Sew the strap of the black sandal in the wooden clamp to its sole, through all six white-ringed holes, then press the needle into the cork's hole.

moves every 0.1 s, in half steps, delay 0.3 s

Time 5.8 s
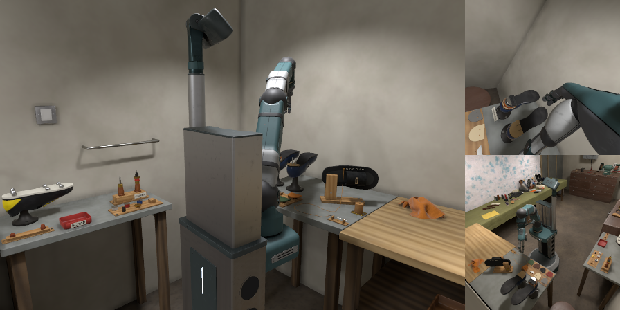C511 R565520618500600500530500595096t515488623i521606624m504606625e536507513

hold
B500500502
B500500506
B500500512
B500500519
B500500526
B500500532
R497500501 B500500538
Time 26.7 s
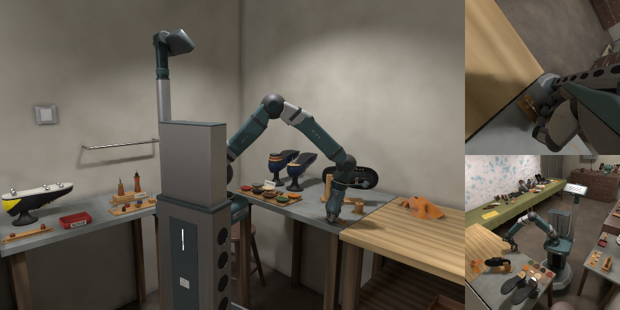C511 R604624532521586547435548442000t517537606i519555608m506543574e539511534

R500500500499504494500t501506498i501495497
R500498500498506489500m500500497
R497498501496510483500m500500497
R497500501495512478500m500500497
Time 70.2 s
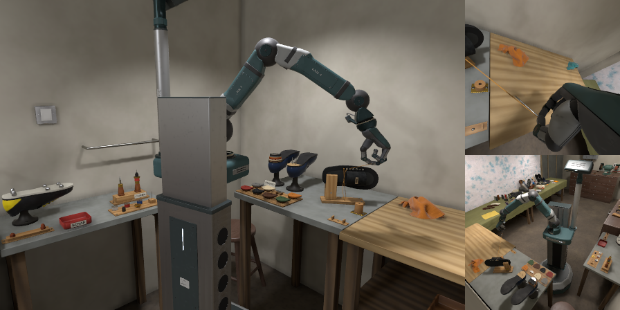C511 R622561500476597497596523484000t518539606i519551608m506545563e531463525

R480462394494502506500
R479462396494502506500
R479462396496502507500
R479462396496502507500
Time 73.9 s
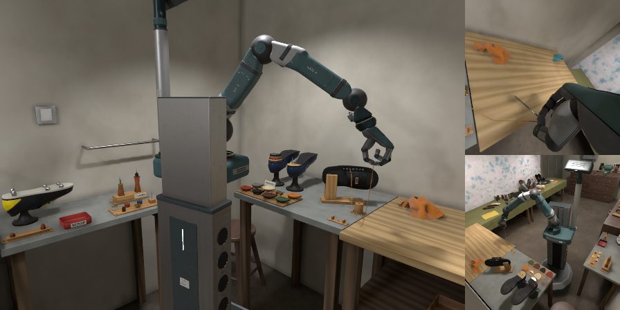C511 R621563499486599506593515467000t518539606i519551608m506545563e529462527

R520546606514506490500
R517546606515504491500
R517544606515504491500
R519544605515504491500
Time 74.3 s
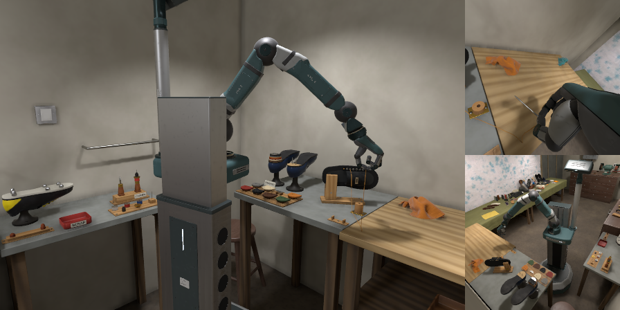C511 R625572521493599516593512464000t518539606i519551608m506545563e533463533

R520542603516504494500
R517540599515504495500
R515530591512502496500
R515520581511500498500
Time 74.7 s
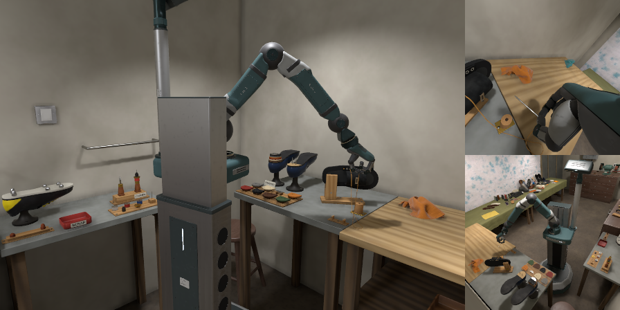C511 R629582542500597526592510462000t518539606i519551608m506545563e539467539

R513512565508498498500
R509508549
R506504528503498499500
hold
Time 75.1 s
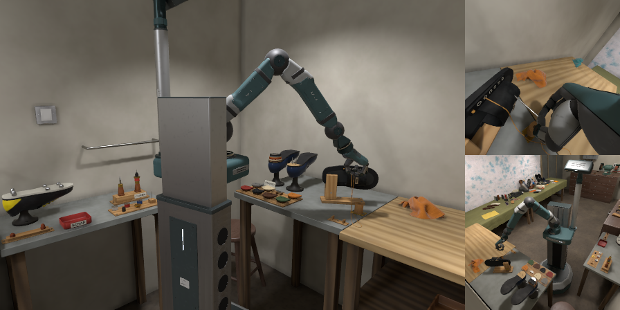C511 R632587560502594534592512462000t518539606i519551608m506545563e544471545

R498500503
hold
hold
R500500500
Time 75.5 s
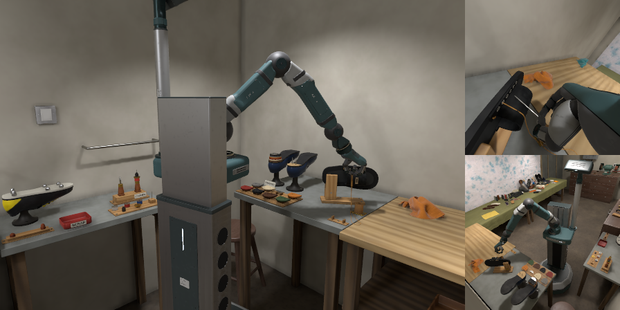C511 R633588564502593535592512463000t518539606i519551608m506545563e544472547

hold
hold
hold
hold
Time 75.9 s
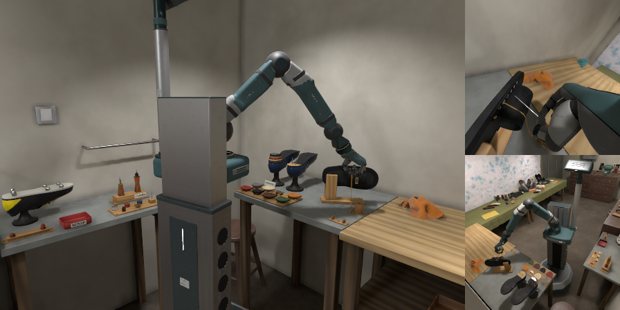C511 R633588565502593536592512463000t518539606i519551608m506545563e544472547

hold
hold
R503498499497496501500
R507496500493490500500
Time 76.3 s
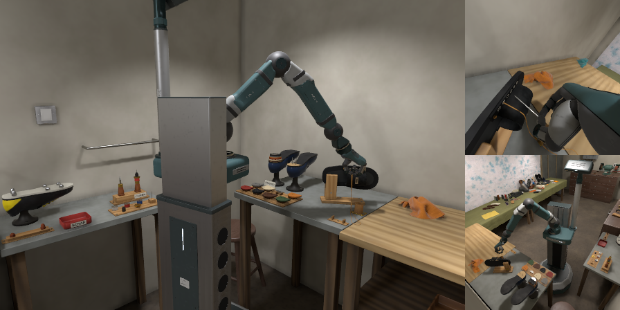C511 R633588565502593536592512463000t518539606i519551608m506545563e544472547

R512496500487482501500
R515494503483476501500
R516492501480472501500
R516492501481472500500
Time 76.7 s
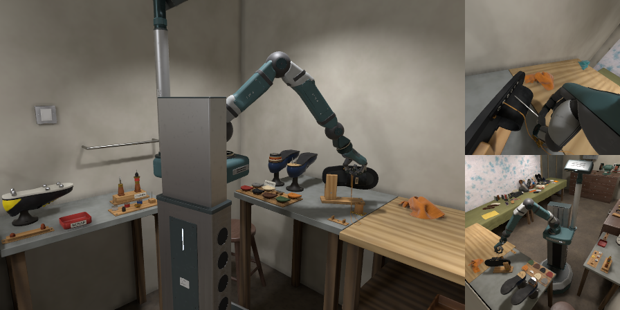C511 R634588564499595531595511469000t518539606i519551608m506545563e545472547

R513494501485476502500
R511496502487482501500
R507496507493488500500
R504500512
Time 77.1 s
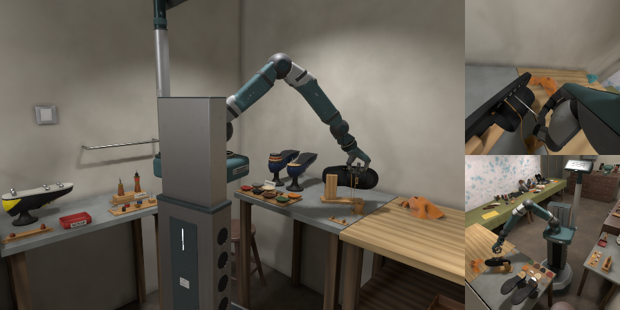C511 R637586564494598518599509487000t518539606i519551608m506545563e546474547

R504500517
R504502519503502499500
R505502525504504500500
R507502530506506502500
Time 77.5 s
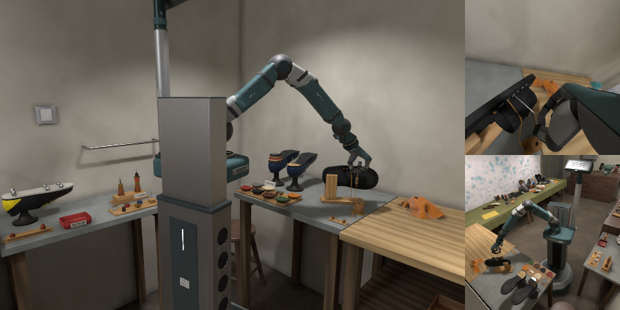C511 R638586566493599515599509492000t518539606i519551608m506545563e547475548

R506502535506506502500
R505502537507506500500
R506502535507506500500
R505500529506504502500
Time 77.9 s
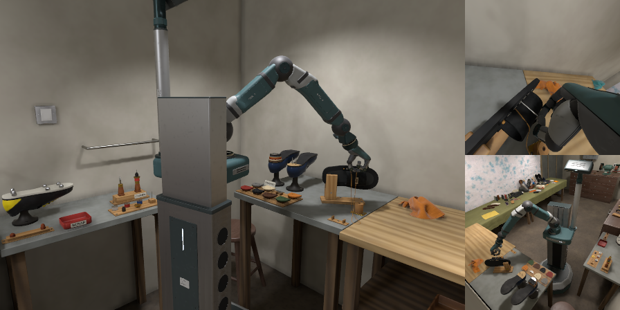C511 R639586572492598519599510489000t518539606i519551608m506545563e548476550

R504500519
hold
hold
hold
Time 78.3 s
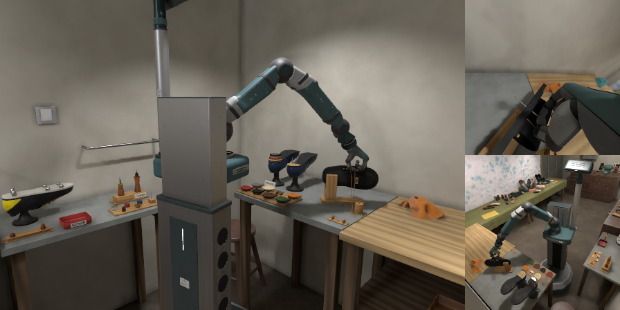C511 R640587578492597523598511487000t518539606i519551608m506545563e548477553

hold
hold
Rt500503498i501496498
Rt500501499i500499499
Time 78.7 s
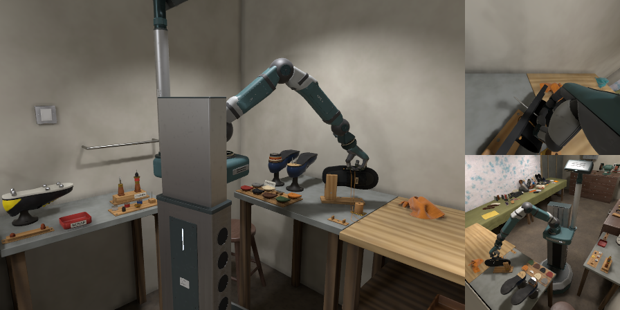C511 R640587578492597523599511487000t518539606i519551608m506545563e549477553

Rt500499500i500501500
Rt500497500i499503500
Rt500495500i499505500
Rt500495500i499509500m500501503
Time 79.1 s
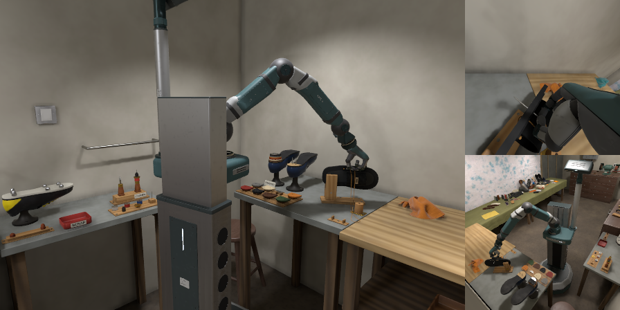C511 R640587578492597523599511487000t518538606i519551608m506545563e549477553

Rm500498507
Rm500499504
R500498500m500499506
R500484500m500500505
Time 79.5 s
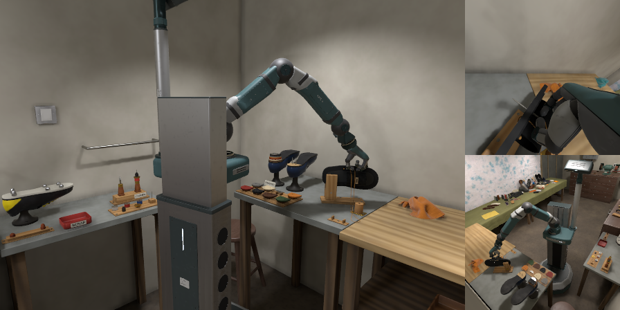C511 R640587578492597523599511487004t518533606i518559608m506545566e549477553

R499466502m500500505
R500458504501500503500
R501462510500500504500
R508476524499496513500
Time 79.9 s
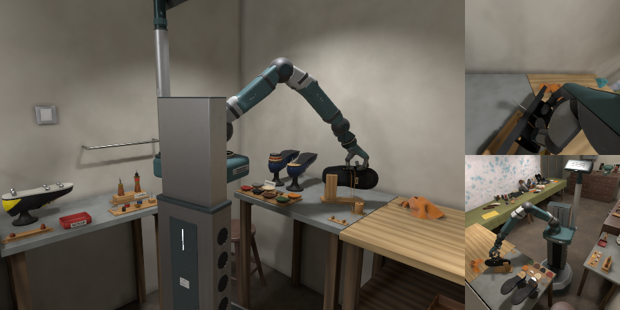C511 R640584578492597523599511487004t518533606i518561608m506543573e547476552

R510490540496494521500
R513500554494492527500
R514502556493492529500
R509508546494494525500
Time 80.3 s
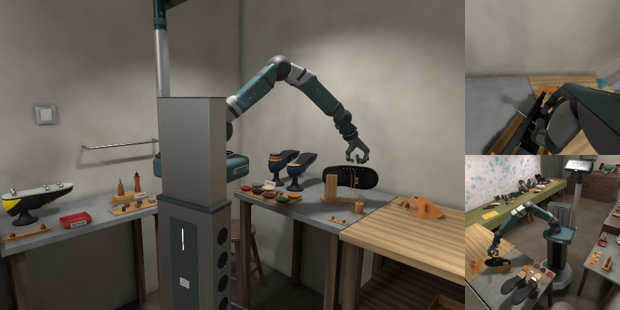C511 R641578583483596522597519489004t518533606i518561608m506544574e548477554

R506516532496496517500
R504530517497498508500
R501540506
R498538499
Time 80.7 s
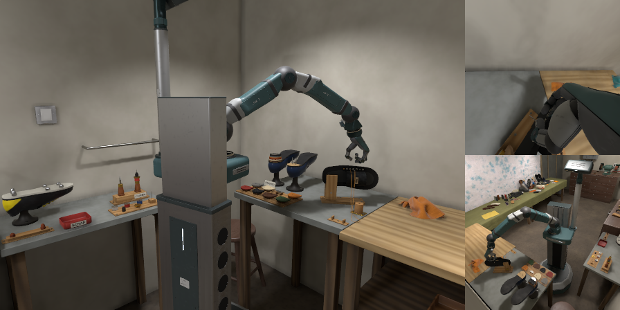C511 R642580592466593516593535492004t518533606i518561608m506544574e554486559

R498530496500500500500
R500516496
hold
hold
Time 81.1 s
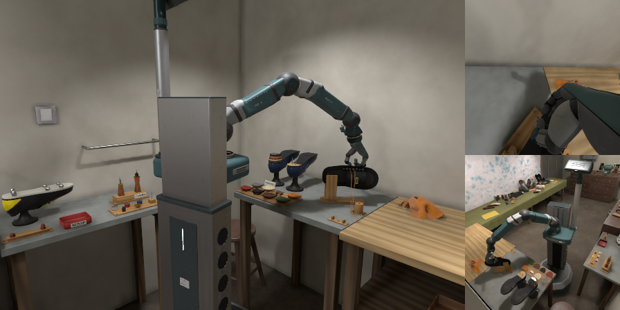C511 R642587592465592516593537492004t518533606i518561608m506544574e556490560

hold
Rt500505500i501495500
hold
Ri500495500
Ri500495500
Ri501495500
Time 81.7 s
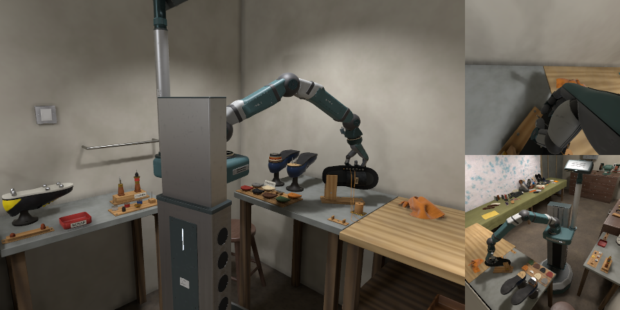C511 R642588592465592516593536492001t518535606i519559608m506544574e557490560

Rt500501500
Rt500503500i500497499
Rt500501499
Rt500502498i500497498m500500497
